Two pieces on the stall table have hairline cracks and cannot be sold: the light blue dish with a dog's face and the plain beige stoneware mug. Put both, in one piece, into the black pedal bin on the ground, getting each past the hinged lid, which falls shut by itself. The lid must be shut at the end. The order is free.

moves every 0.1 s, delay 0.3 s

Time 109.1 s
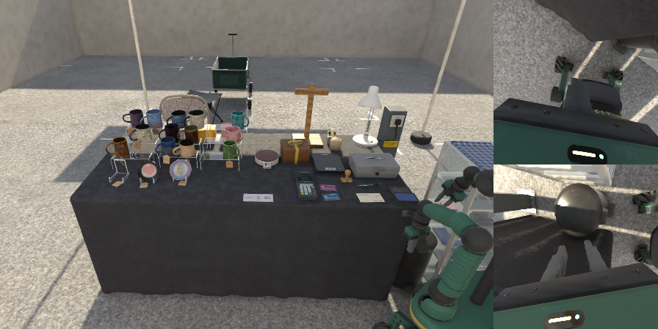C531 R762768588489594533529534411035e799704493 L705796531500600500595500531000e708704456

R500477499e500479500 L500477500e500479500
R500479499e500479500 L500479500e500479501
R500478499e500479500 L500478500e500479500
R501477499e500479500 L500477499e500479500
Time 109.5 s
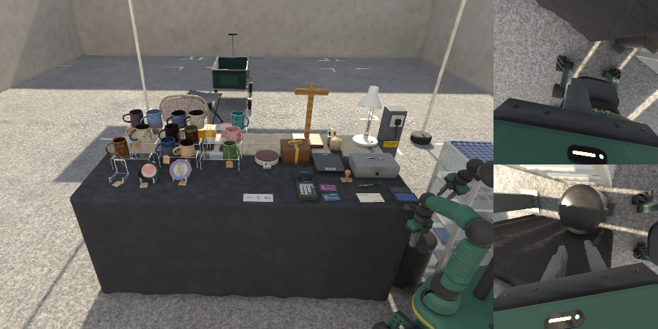C531 R762757588489594533529534411035e799695493 L705785530500600500595500531000e708695455

R501476500e500479500 L500477499e500479500
R500478500e500479500 L500478500e500479500
R500480499e500479500 L500479500e500479500
R500478499e500479500 L501478499e500479500
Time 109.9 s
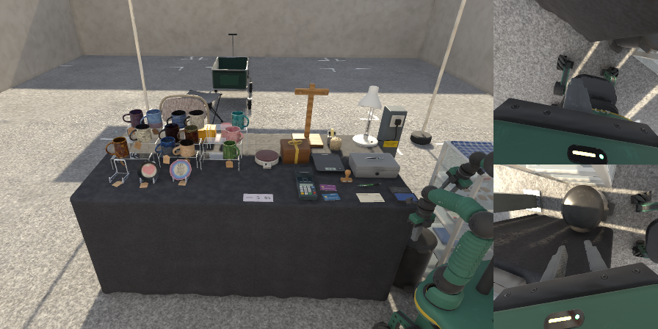C531 R762748588489594532529534411035e799686493 L705776531500600500595500531000e708686455

R500477499e500479500 L501478499e500479500
R500477499e500479500 L500477499e500479500
R500478499e500479500 L500478499e500479500
R500478499e500479500 L500479499e500479500
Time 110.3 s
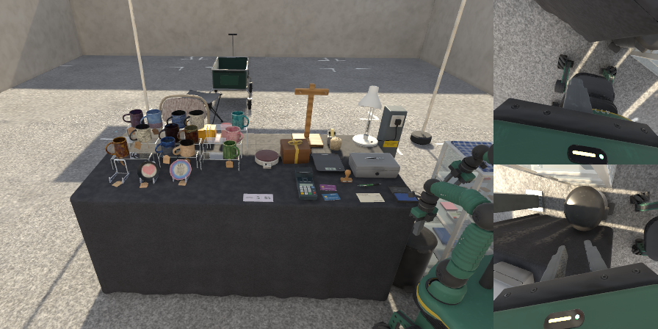C531 R762739588489594532529534411035e799677493 L705767531500600500595500531000e708677456

R500478499e500479500 L500478499e500479500
R500477499e500479500 L500477500e500479500
R501478499e500479500 L500478500e500479500
R501478499e500479500 L500479499e500479500
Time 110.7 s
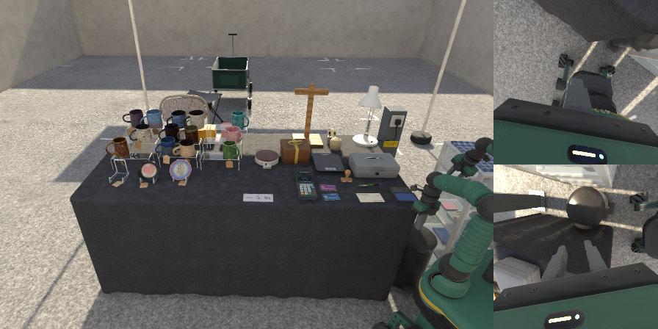C531 R762730588489594532529534411035e799668493 L705758531500600500595500531000e708668455

R500478499e500479500 L500479499e500479500
R500478499e500479500 L500478499e500479500
R500478499e500479500 L500478499e500479500
R500478499e500479500 L500478499e500479500
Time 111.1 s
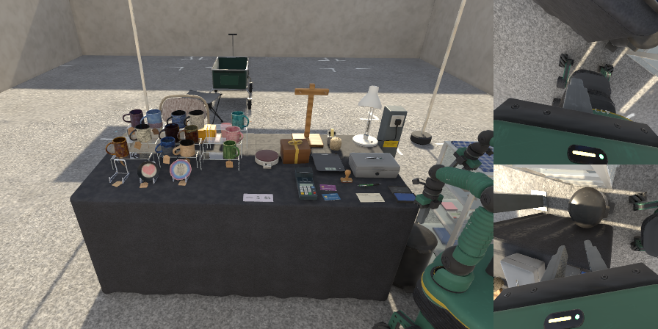C531 R762721588489594532529534411035e799659493 L705749531500600500595500531000e708659456

R500477499e500479500 L500477499e500479500
R500478499e500479500 L500478499e500479500
R500478499e500479500 L501478499e500479500
R500479499e500479500 L501480499e500479501
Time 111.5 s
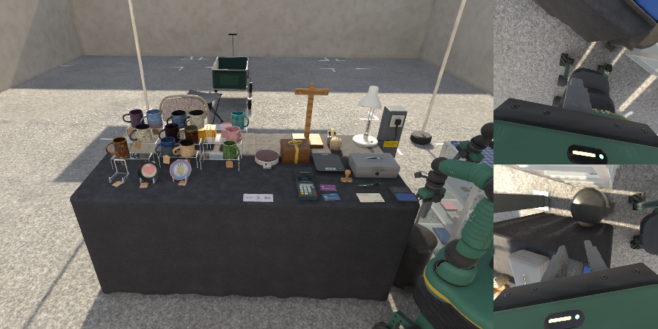C531 R762713588489594532529534411035e799650493 L705740531500600500595500531000e708650456

R500482499e500479500 L500483499e500479502
R501487499e500483500 L500487499e500483502
R500491500e500490500 L500491499e500490501
hold
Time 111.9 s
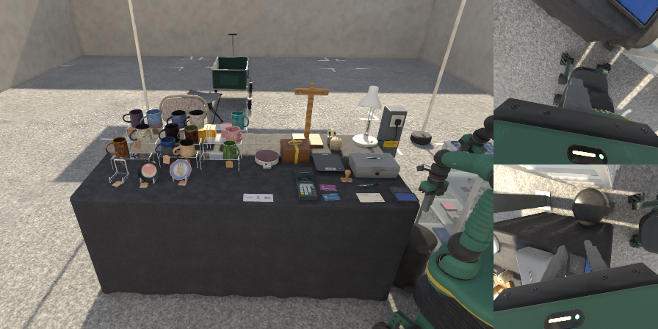C531 R762704588489594533529534411035e799641493 L705732531500600500595500531000e708641456

hold
hold
B500501500
B501503500
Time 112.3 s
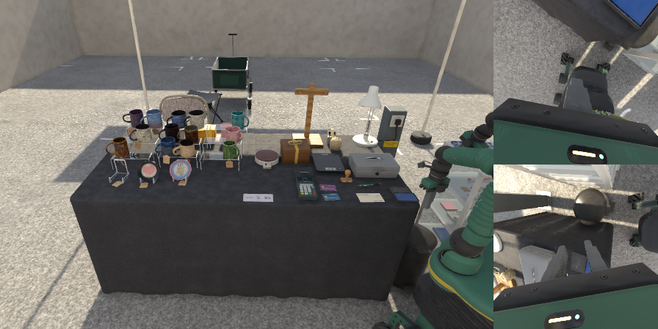C531 R762700588489594533529534411035e799636493 L705728531500600500595500531000e708636456

B501506499
B502510498
R499498498 B502513498
B503516498
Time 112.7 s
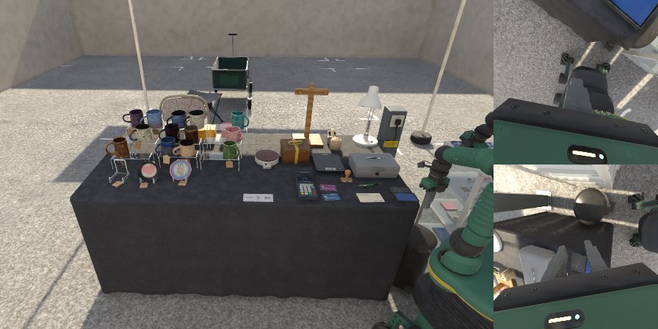C531 R761700588489594533529534411035e798636493 L704728531500600500595500531000e707636456

B504520498
B505523497
B505526497
B505528497
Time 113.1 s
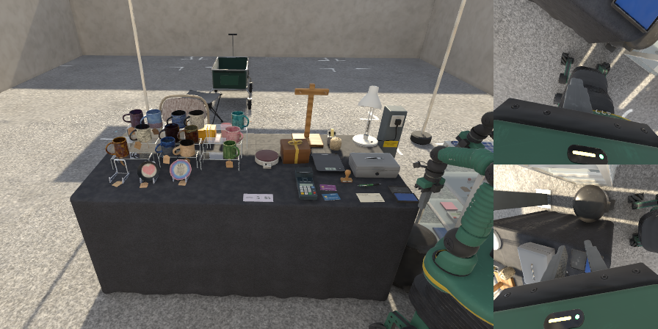C531 R756700587489594533529534411035e793636492 L698728530500600500595500531000e702636455

B506531496
B507535495
B507538495
B507540495
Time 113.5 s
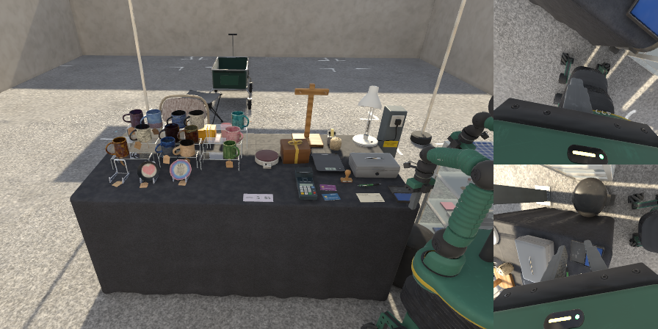C531 R745700585490594533528534410035e782636490 L687728529500600500595500530000e690636454

B508543495
B509546494
B510548494
B510550493
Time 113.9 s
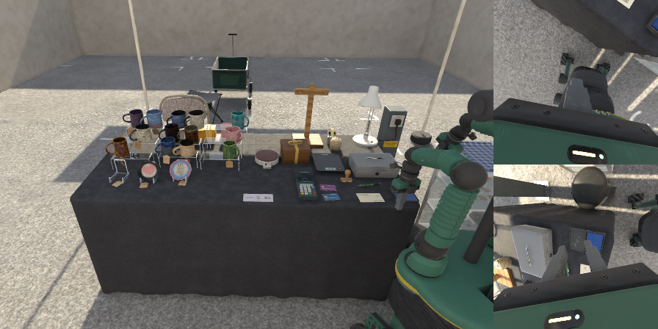C531 R730700583490594533526534410035e765636488 L670728528500600500596500528000e674636453

B510553493
B511555493
B511557493
B512560492
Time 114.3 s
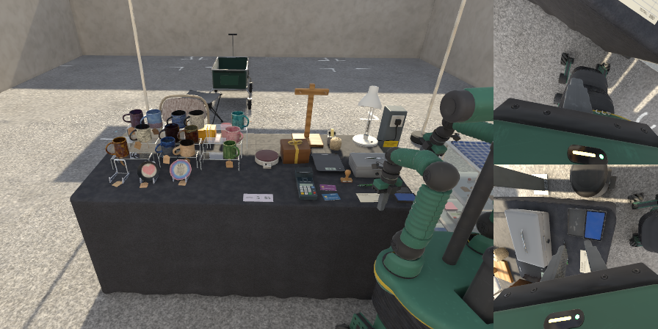C531 R710700581491594533525534409035e744636485 L650728527500600500596500526000e652636452

B512562492
B512563492
B513564492
B513566492
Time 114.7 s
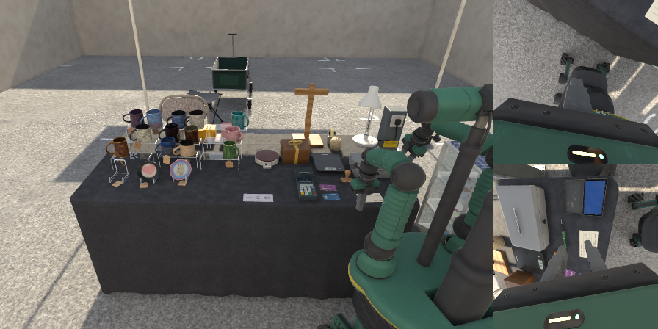C531 R686700579491594533522534409035e719636482 L625728526500600500597500524000e626636452

B513567491
B513569491
B514570491
B514571491
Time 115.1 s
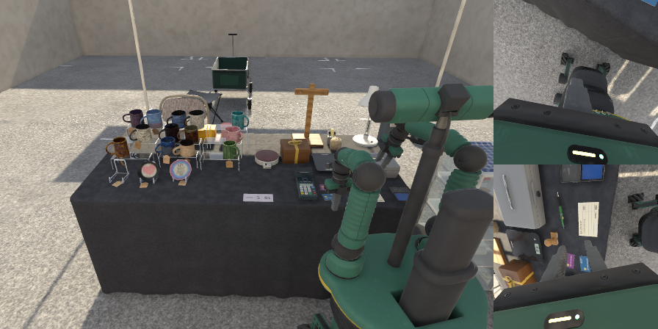C531 R660700577492594533520534408035e690636480 L597728526500600500598500522000e596636451

B514571491
B514572491
B515573491
B515573491
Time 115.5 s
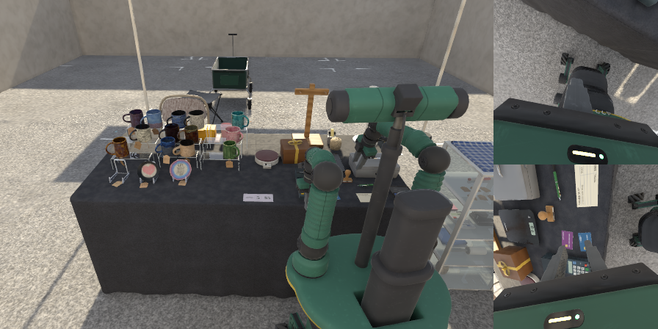C531 R631700576493594534518534408035e659636478 L567728527500600500598500519000e564636452

B514573490
B514573490
B515573491
B515573491
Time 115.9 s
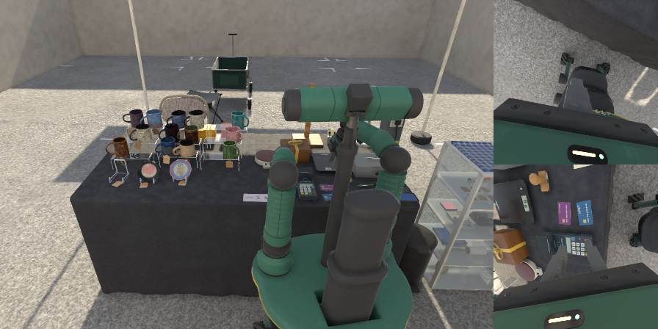C531 R601700576494594534515534407035e627636477 L536728528500600500599500516000e531636454

B514573491
B514573491
B514572491
B514571491
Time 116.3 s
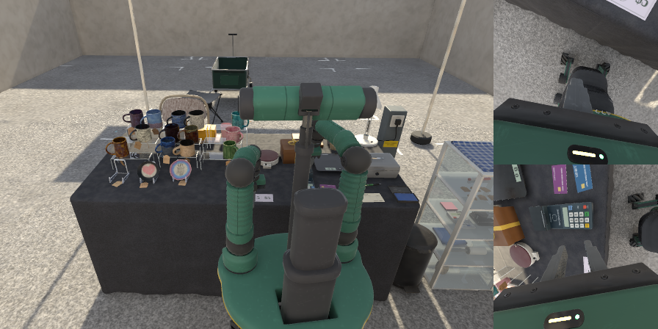C531 R572700577495594534512534407035e594636477 L505728531500600500599500513000e498636457

B514569491
B514568491
B513568491
B513567491
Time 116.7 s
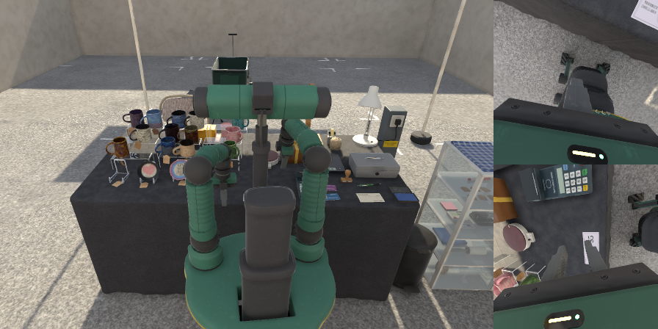C531 R542700578496594534510534407035e562636477 L474728534500600500599500510000e465636460

B513565492
B512563492
B512561492
B512559492
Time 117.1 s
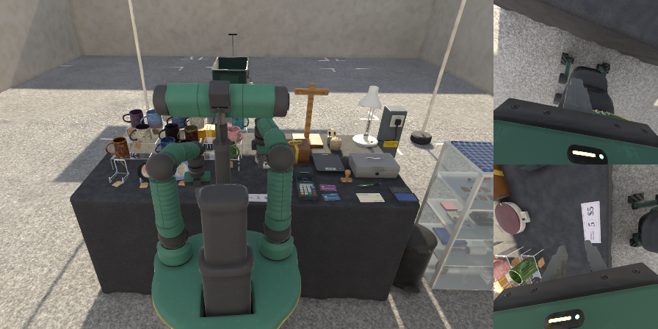C531 R515700580497594534507534406035e532636479 L446728538500600500600500508000e435636464

B511557493
B511556493
B511554493
B510551493
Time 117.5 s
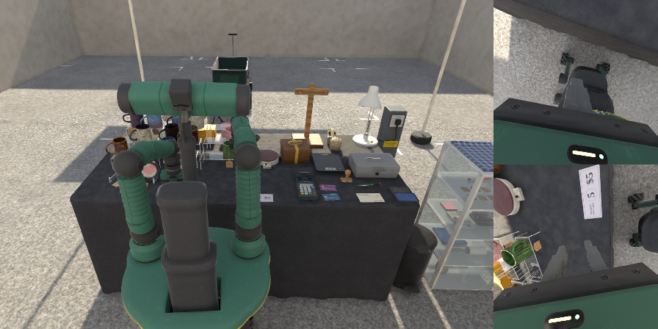C531 R490700582498594534505534406035e504636481 L420728542500600500600500505000e407636469

B509548494
B509546494
B508543495
B508540495
